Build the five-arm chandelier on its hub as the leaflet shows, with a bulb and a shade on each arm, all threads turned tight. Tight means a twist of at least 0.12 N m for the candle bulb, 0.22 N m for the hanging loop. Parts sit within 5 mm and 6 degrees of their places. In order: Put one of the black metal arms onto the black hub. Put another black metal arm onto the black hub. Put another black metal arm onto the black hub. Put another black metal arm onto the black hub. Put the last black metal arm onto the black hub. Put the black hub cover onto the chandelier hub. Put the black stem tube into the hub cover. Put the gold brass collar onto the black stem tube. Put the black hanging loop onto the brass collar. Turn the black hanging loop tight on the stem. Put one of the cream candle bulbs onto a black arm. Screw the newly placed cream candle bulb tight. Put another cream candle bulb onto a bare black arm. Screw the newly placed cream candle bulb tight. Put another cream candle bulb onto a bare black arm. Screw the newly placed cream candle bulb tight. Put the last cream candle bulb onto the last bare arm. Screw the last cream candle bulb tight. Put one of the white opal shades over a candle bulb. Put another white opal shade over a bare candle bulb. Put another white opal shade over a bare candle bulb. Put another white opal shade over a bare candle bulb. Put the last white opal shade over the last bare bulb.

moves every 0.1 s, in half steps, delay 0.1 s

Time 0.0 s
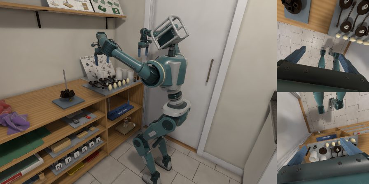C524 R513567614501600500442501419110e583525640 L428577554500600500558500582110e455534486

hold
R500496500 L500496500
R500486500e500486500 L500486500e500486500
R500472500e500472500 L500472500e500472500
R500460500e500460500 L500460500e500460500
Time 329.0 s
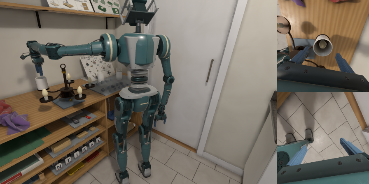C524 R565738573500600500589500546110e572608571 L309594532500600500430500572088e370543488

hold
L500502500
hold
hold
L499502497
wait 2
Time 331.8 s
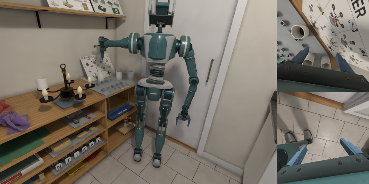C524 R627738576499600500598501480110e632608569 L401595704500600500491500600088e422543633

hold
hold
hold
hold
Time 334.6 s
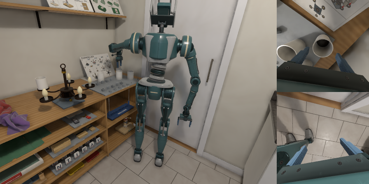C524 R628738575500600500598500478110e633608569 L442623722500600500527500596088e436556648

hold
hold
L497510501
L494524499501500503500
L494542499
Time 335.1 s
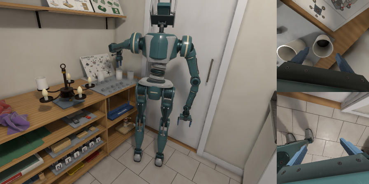C524 R628738575500600500598500478110e633608569 L442624722500600500527500596088e436557648

L496550500
L498546499
L498532499
L500516500
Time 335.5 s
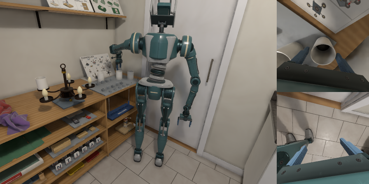C524 R628738575500600500598500478110e633608569 L441634721499600500527500596088e439560649

hold
hold
L500500500500500500478
hold
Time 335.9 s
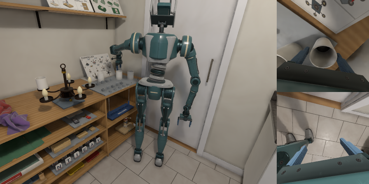C524 R628738575500600500598500478110e633608569 L441635722499600500527500596088e439561649

hold
hold
hold
hold
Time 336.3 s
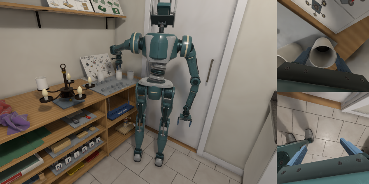C524 R628738575500600500598500478110e633608569 L441635722499600500527500596076e439561649

L500486500
L500466500
L497434501500492500500
L493408501501482498500
L482390500501476498500
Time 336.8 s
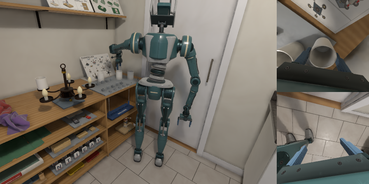C524 R628738575500600500598500478110e633608569 L440625722499600500523500597076e435556648

L473380500498472499500
L462378501498470499500
L455382500500472500500
L447384499500472500500
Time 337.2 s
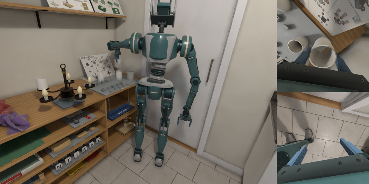C524 R628738575500600500598500478110e633608569 L434601722500600500503500600076e432547647

L446388501500472500500
L446396501500472500500
L455408500500476500500
L467432499499484502500
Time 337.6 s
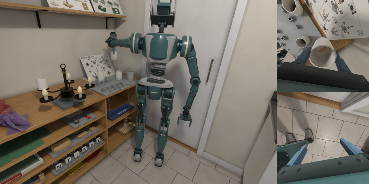C524 R628738575500600500598500478110e633608569 L423578721501600500482500598076e434539650

L479458501499490502500
L490482502
hold
hold
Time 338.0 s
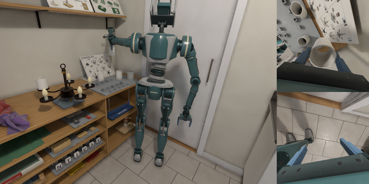C524 R628738575500600500598500478110e633608569 L419570721500600500476500597076e435536652

hold
B499501502
B497502509
B494503518
B491505528
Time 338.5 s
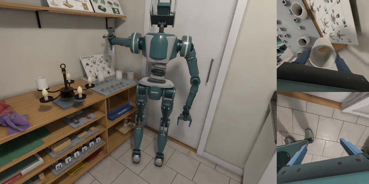C524 R627738576500600500598500480110e632608570 L416570719500600500474500597076e433536648

L499498497 B487507537
B484509546
B482510553
B480511560
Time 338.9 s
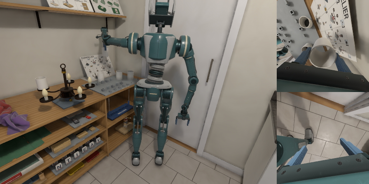C524 R622738581500600500600500492110e627608576 L395570698500600500463500593076e419536627

B477512567
B475513573
B474513577
B472514581
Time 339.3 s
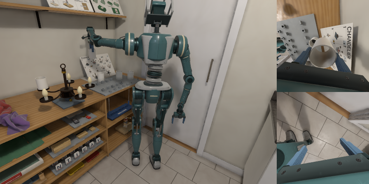C524 R612738587500600500599500512110e617608584 L367570656500600500445500584076e403536590

B472514582
B471514583
B471514584
B472514582
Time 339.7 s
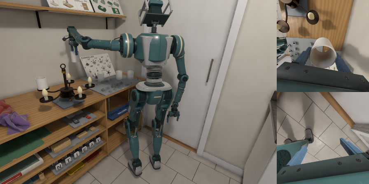C524 R599738593500600500594500535110e604608590 L344570600500600500427500568076e396536544

B473514580
B474513576
B476513571
B478512566
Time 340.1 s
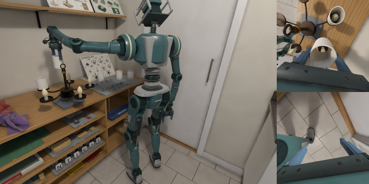C524 R585738594500600500583500556110e591608593 L335570543500600500413500549076e398536502

B480511559
B482509552
B485508544
B489506535
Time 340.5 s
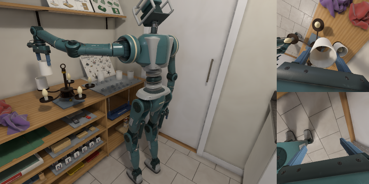C524 R575738594500600500572500569110e582608594 L338570500500600500406500534076e406536473

B492505526
B495503516
hold
hold
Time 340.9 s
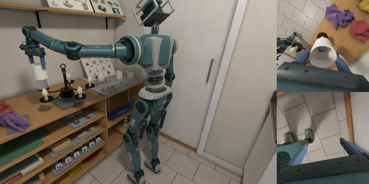C524 R571738593500600500567500574110e579608594 L341570484500600500404500528076e410536463

hold
hold
hold
L501510498
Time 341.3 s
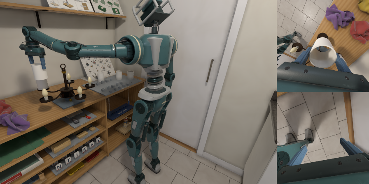C524 R571738593500600500568500574110e579608594 L341570485500600500404500528076e409536464

L501526498
L501552498
L502574496
L502596496500498500500
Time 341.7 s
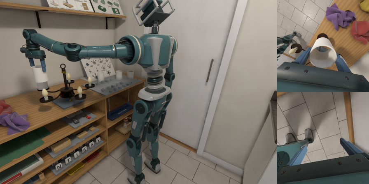C524 R571738593500600500567500574110e579608594 L341578484500600500404500528076e410540461

L501606498
L503600499
L502586501
L502560501
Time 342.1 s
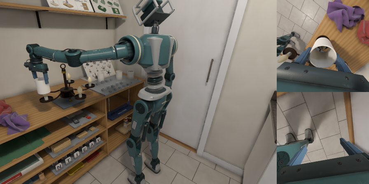C524 R571738593500600500567500574110e579608594 L341599484500600500404500527076e412547459

L500534500
L500514500
L500506500
hold
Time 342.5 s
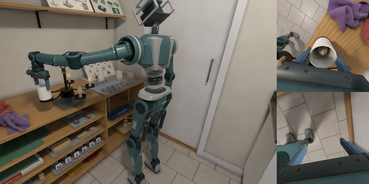C524 R571738593500600500567500574110e579608594 L341606484500600500404500527076e412549460

hold
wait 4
L501498503
hold
hold
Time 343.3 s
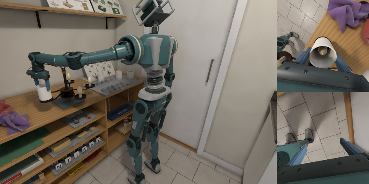C524 R571738593500600500567500574110e579608594 L341606484500600500404500527076e412549460

L500498500
hold
L501500503
L502504505
L502506505
L499510502
L500510500
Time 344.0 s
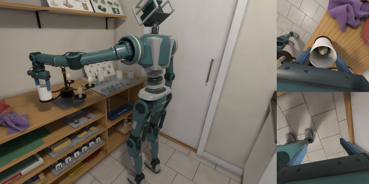C524 R571738593500600500567500574110e579608594 L341607485500600500404500527076e412550461

L500510500
L500510500
L500508500
hold
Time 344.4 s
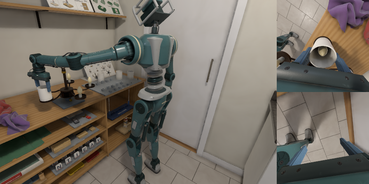C524 R571738593500600500567500574110e579608594 L341610485500600500404500527076e412551461

hold
L500502500500500500512
hold
hold
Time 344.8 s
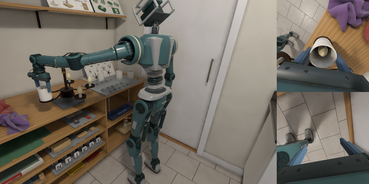C524 R571738593500600500567500574110e579608594 L341610485500600500404500527087e412551461

hold
L500498500
L500484500
L500464500
L500432500
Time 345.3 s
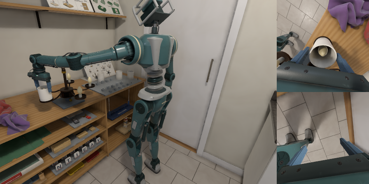C524 R571738593500600500567500574110e579608594 L341608485500600500404500527088e412549460

L500402500
L498382499
L500378500
L500382500
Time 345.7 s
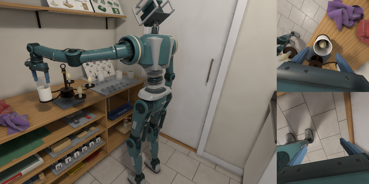C524 R571738593500600500567500574110e579608594 L341587485500600500404500527088e411542460

L500396500
L500424500
L500454500
L500482500
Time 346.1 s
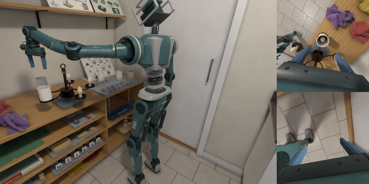C524 R571738593500600500567500574110e579608594 L341567485500600500404500527088e409535464

hold
hold
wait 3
L499502502
hold
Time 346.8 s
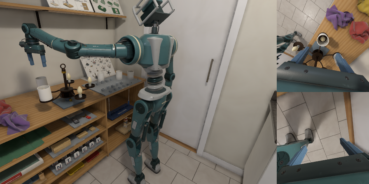C524 R571738593500600500567500574110e579608594 L341566485500600500404500527088e409535464

hold
hold
B501499497
B502497489
L500500500 B504493478
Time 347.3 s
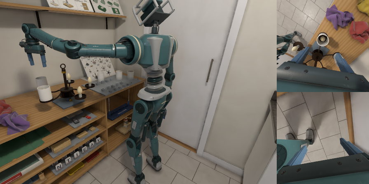C524 R572738593500600500568500573110e580608594 L341566486500600500404500527088e409535467

B506490467
B507486457
B509483448
B510481440
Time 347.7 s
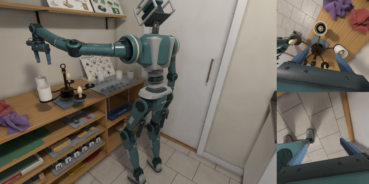C524 R581738594500600500575500566110e590608593 L340567512500600500407500537088e405535488

B511479433
B512477427
B512476423
B513475420
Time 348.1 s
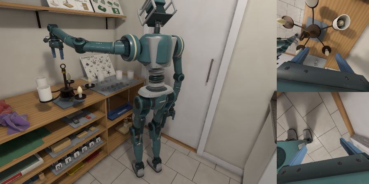C524 R598738592500600500587500549110e608608590 L345567561500600500417500555088e404535525

B513474418
B513474419
B512475421
B512476426
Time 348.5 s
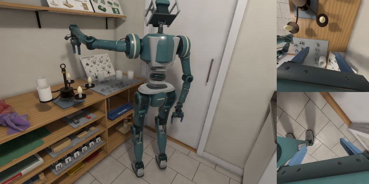C524 R617738586500600500596500527110e626608581 L364567616500600500432500574088e413535568

B511478430
B511479435
B509482443
B508485452
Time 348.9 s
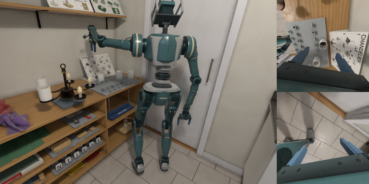C524 R632738577500600500600500507110e639608571 L390566658500600500449500586088e428535599

B506489462
B505492472
B503495482
hold
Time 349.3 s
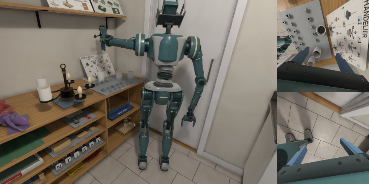C524 R639738571500600500600500497110e644608566 L407566677500600500458500591088e436535612

hold
hold
hold
hold
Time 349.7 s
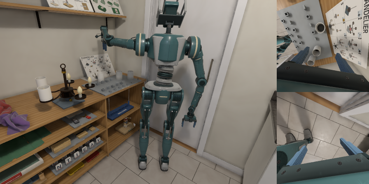C524 R639738571500600500600500496110e644608566 L407567677500600500458500591088e436535612

L513508502500504500500
L527518504500508500500
L551534509500516500500
L574546516500522500500
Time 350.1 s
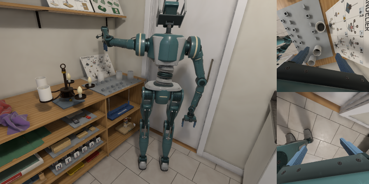C524 R639738571500600500600500496110e644608566 L411569678500600500462500593088e435537610

L593558519500528500500
L599564519500530500500
L606568520499532497500
L606566520499532497500
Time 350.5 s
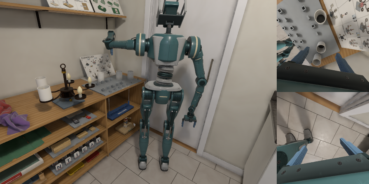C524 R639738571500600500600500496110e644608566 L431582682499600500482500598088e435544610

L606566520501534498500
L606566520500534500500
L606566520500532500500
L604566519500532500500
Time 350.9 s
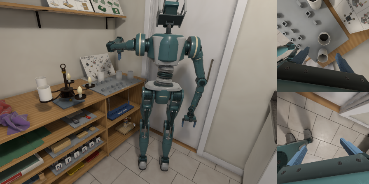C524 R639738571500600500600500496110e644608566 L454596687499600500507500600088e440551616

L599570519501532498500
L596574518501532498500
L582580515500532500500
L561578512500528500500
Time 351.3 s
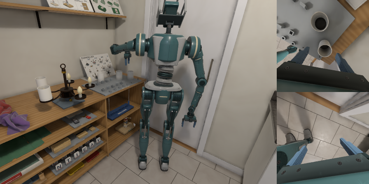C524 R639738571500600500600500496110e644608566 L475611691500600500530500595088e449558622

L534562508500520500500
L514538503503512499500
L503520499503506499500
L500508500
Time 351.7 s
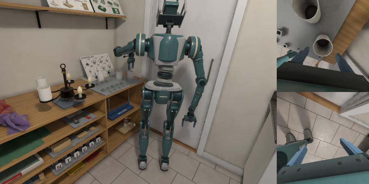C524 R639738571500600500600500496110e644608566 L481623692500600500543500590088e452562624

hold
hold
L500500500
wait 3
L498500499
hold
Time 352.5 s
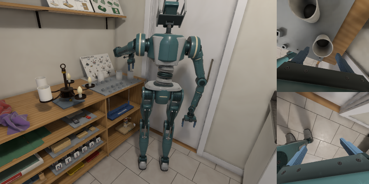C524 R639738571500600500600500496110e644608566 L481623692500600500543500590088e452562624

hold
hold
L496510500500502500500
L494522499
L494540499
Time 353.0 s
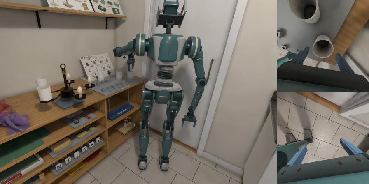C524 R639738571500600500600500496110e644608566 L480625692500600500544500590088e452562624

L496552500497500501500
L497548501
L500532500500500500500
L500516500
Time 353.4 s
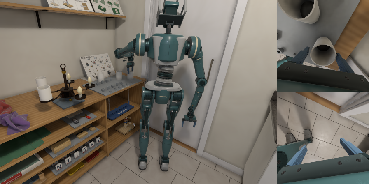C524 R639738571500600500600500496110e644608566 L479635692500600499544501590088e454566624

hold
hold
L500500500500500500478
hold
hold
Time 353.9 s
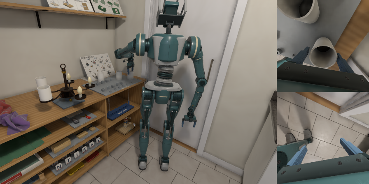C524 R639738571500600500600500496110e644608566 L480635692500600499544501590082e455566624

hold
hold
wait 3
L500486500
L500466500
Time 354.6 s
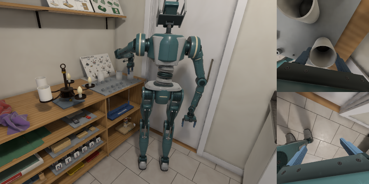C524 R639738571500600500600500496110e644608566 L480635692500600499544501590075e454566624

L499434502
L498406499
L495388496
L491378491
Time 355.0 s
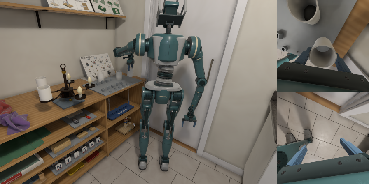C524 R639738571500600500600500496110e644608566 L479620692500600500544500590075e450559623

L486374487
L484378483
L480386481
L480400481500502500500
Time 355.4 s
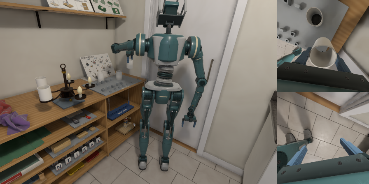C524 R639738571500600500600500496110e644608566 L476594689500600500544500590075e445549622

L484428483
L489456490
L495480496
hold
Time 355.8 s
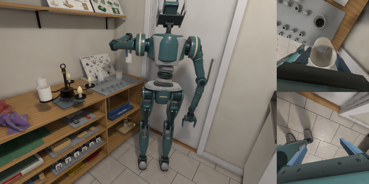C524 R639738571500600500600500496110e644608566 L473581686500600500544500590075e444545621

hold
hold
L500498500 B500500503
B499501510
B499502520
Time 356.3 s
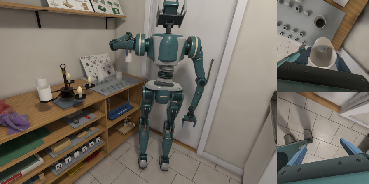C524 R639738572500600500600500497110e644608566 L473580686500600500544500590075e443545620

B498503531
B498503542
B497504551
B497504559
